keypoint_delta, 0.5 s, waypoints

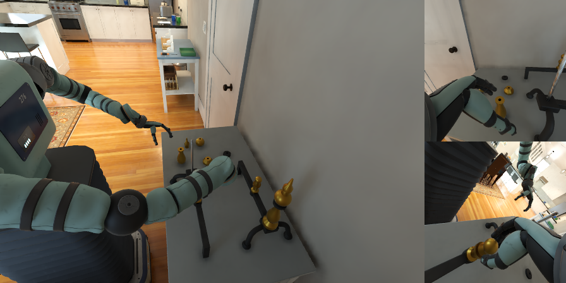R -16 616 451, -1 100 0, -68 0 73, 38, tips 12 14 104, 18 65 105, 3 65 105. L -198 601 716, 47 77 -44, -68 0 -73, 73, tips 13 3 105, 18 -82 106, 3 -82 106. Base. Camera 1552, 4 64 77, 100 -6 0

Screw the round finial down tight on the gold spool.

R498500501492499509513500489t500507500i500490500m500491500 L500500500503500504497500497t500500500i500500500m500500500
